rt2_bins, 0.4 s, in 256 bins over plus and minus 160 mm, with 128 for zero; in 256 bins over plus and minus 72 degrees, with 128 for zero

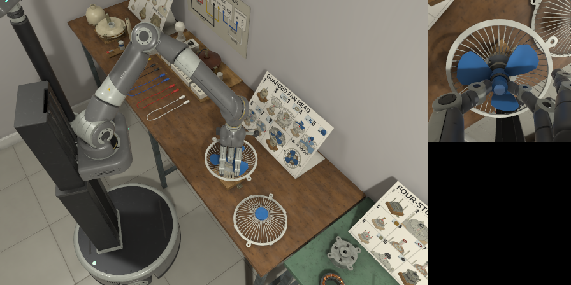R 568 -120 179, 0 0 -100, -35 -94 0, 23, tips 0 -25 175, 30 99 175, 0 22 178, -30 99 175. Base. Camera 291 -921 1388, 15 58 -80, 97 -25 0

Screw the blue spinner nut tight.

0 129 128 128 128 128 46 241 128 128 128 128 128 128 128 128 128 128 128 128 128 128 128
